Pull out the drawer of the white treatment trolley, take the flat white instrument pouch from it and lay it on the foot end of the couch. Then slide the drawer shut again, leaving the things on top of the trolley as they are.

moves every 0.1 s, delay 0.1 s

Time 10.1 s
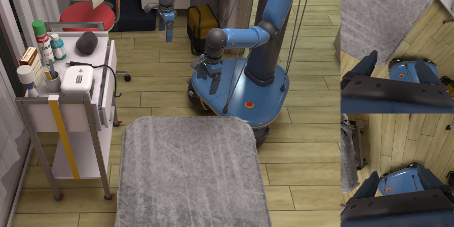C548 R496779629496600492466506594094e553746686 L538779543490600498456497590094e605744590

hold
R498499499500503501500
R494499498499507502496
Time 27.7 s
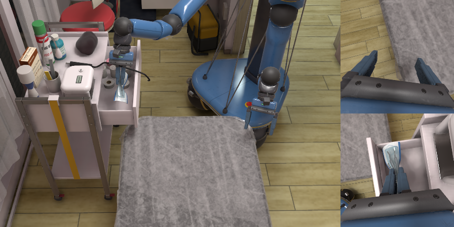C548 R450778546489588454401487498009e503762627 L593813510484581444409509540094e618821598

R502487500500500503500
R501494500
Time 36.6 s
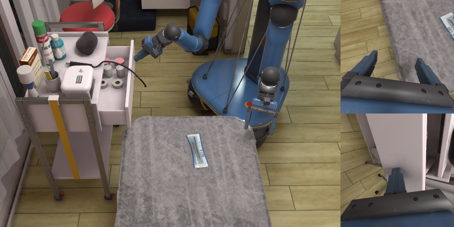C548 R458801612424565498435424499000e539814663 L593813510484581443409509540094e618821598

R461500499
R463500500
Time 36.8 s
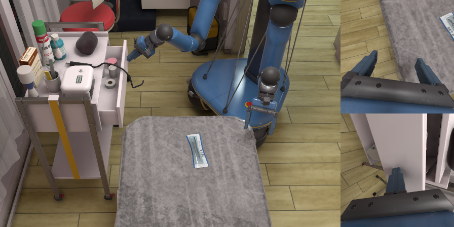C548 R449801612424565498435424499000e535813661 L593813510484581443409509540094e618821598

R466500500
R473500499
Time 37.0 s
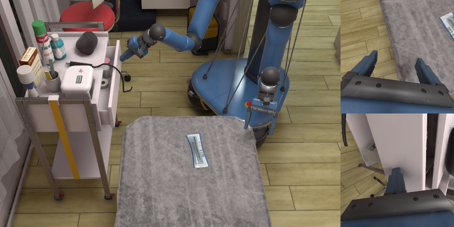C548 R441801612424565498435424499000e531811660 L593813510484581443409509540094e618821598

R479500499
R483500499
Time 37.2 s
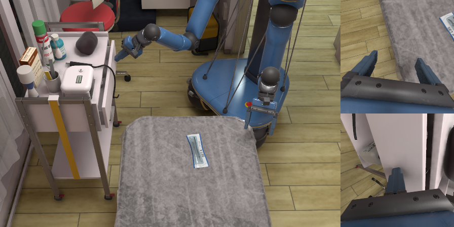C548 R436801612424565498435424499000e527809659 L593813510484581443409509540094e618821598

R484500499
R488500500
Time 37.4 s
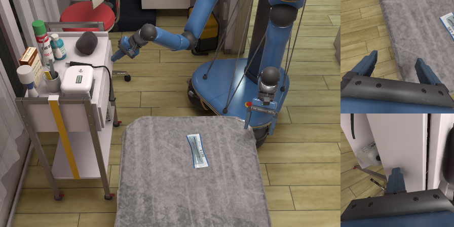C548 R432801612424565498435424499000e525808658 L593813510484581444409509540094e618821598

R492499501
R496499500
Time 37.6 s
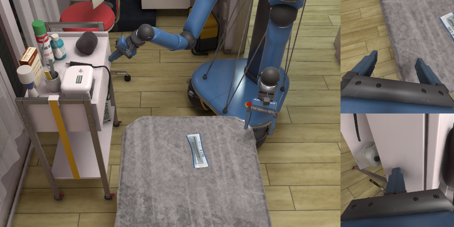C548 R430801612424565498435424499000e523807658 L593813510484581443409509540094e618821598

hold
hold
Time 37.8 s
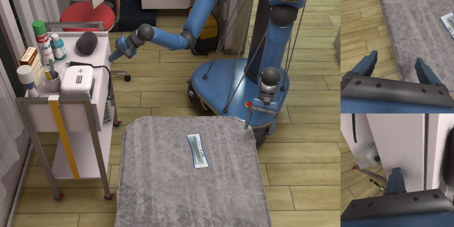C548 R430801612424565499435424499000e523807658 L593813510484581443409509540094e618821598

R502498500
R509497500500500501540
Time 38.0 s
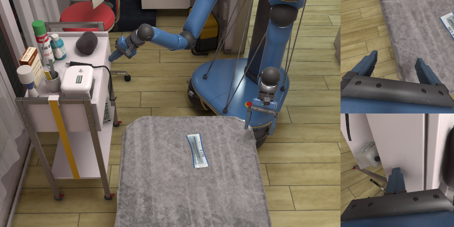C548 R430801612424565499435424499000e523807658 L593813510484581444409509540094e618821598

R522496500500500501540 L500500500
R533492501500500501540
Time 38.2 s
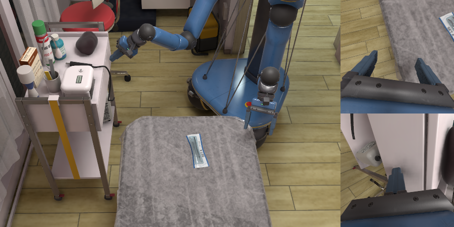C548 R432800612424565499435424499000e524807658 L593813510484581444409509540094e618821598

R543490501500500500540
R548489500500500500540
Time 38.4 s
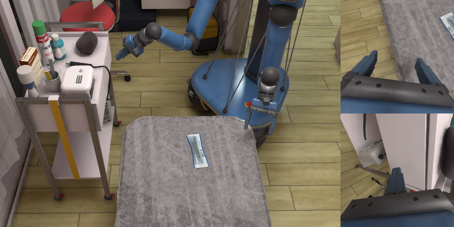C548 R441798612423564498436423499005e528809659 L593813510484581444409509540094e618821598

R544490501501500500540
R537491501501500500540
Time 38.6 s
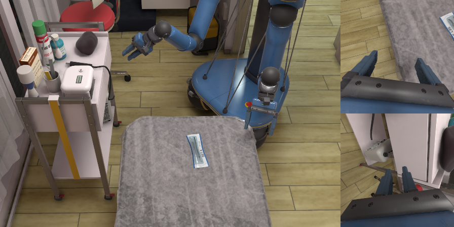C548 R451796612423564498436423499034e532811659 L593813510484581444409509540094e618821598

R526493500500500499540
R516496500500500499539
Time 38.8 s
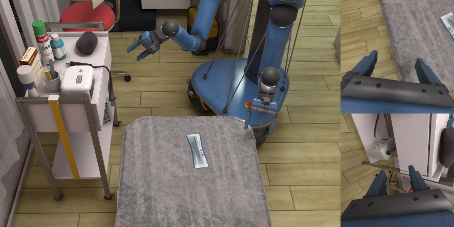C548 R459794612423564498436423498063e536812659 L593813510484581444409509540094e618821598

hold
R502500500
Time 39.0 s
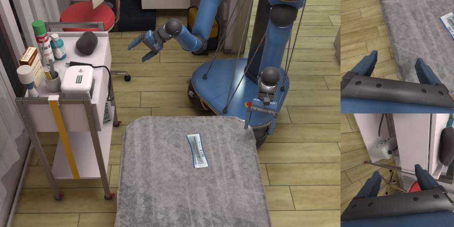C548 R461793612424564498436424499091e537812659 L593813510484581444409509540094e618821598

hold
hold
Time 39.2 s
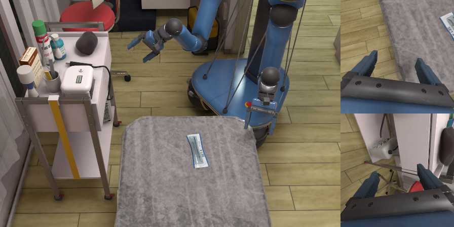C548 R461793612424565498435424498094e537813659 L593813510484581444409509540094e618821598

hold
hold
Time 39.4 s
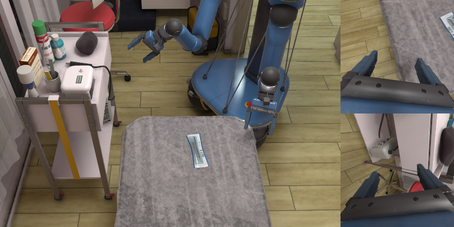C548 R461793612424565498435424498094e537813659 L593813510484581444409509540094e618821598

hold
hold
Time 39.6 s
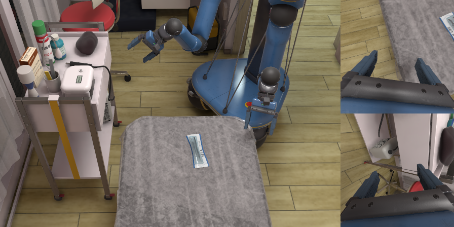C548 R461793612424565498435424498094e537813659 L593813510484581443409509540094e618821598

hold
hold
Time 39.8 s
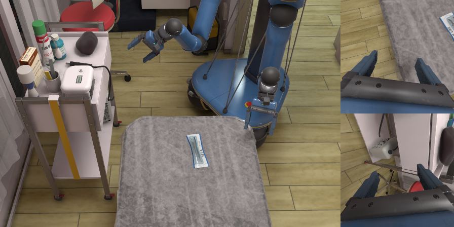C548 R461793612424565498435424498094e537813659 L593813510484581443409509540094e618821598

hold
hold
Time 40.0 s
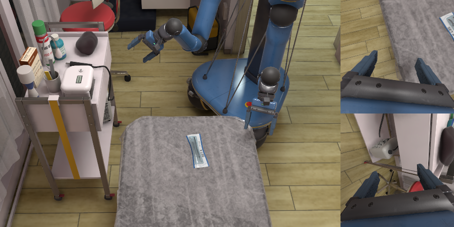C548 R461793612424565498435424498094e537813659 L593813510484581444409509540094e618821598

hold
hold
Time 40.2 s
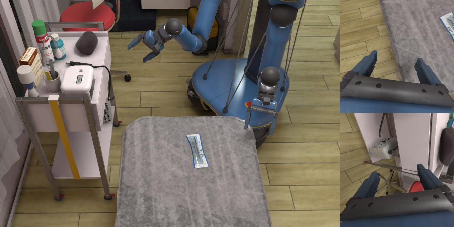C548 R461793612424565498435424498094e537813659 L593813510484581444409509540094e618821598

hold
hold
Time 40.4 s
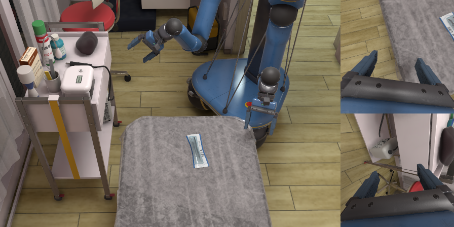C548 R461793612424565498435424498094e537813659 L593813510484581444409509540094e618821598

done
